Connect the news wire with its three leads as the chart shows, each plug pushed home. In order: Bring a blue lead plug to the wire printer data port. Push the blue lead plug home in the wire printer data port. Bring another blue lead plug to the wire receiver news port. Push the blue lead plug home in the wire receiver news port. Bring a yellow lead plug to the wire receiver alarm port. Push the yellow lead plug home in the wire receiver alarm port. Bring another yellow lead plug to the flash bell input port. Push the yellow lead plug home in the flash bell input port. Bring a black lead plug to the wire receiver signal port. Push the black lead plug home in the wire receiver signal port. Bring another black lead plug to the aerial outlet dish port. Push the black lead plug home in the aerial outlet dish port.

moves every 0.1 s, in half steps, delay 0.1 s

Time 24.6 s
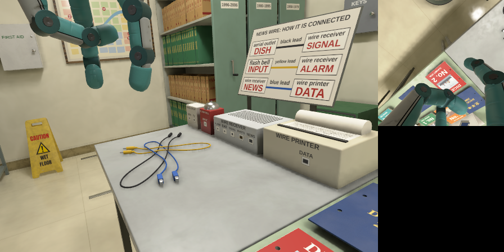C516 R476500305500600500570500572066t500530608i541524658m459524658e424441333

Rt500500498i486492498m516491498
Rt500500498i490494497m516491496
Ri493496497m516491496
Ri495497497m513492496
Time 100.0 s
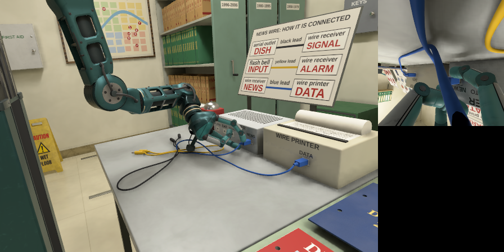C516 R531563414581551473550462578034t500529606i522513653m482511653e444515401

R501500499
R504502498
R504502498
hold
hold
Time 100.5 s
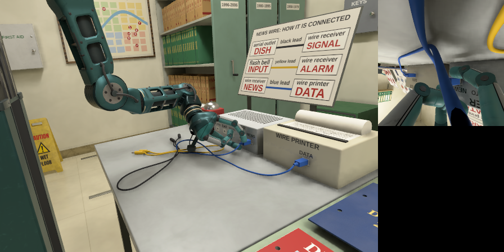C516 R531563414581551473550462578034t500529606i522513653m482511653e444515401

Ri492495500m507496501
Ri486492494m514492492
Ri486492493m514492492
Ri486492492m514492491
Ri487492491m513492490
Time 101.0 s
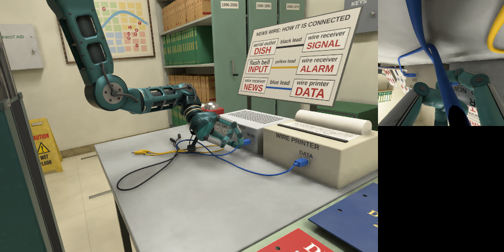C516 R531563414581551473550462578018t500529606i511507649m492504648e444515401

Ri487492491
hold
Rt500500497
hold
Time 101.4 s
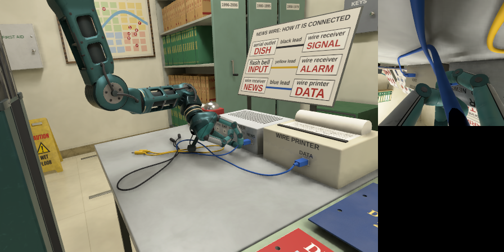C516 R531563414581551473550462578016t500529606i511506648m493504647e444515401

hold
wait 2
R503500497
R507500498
R511500503
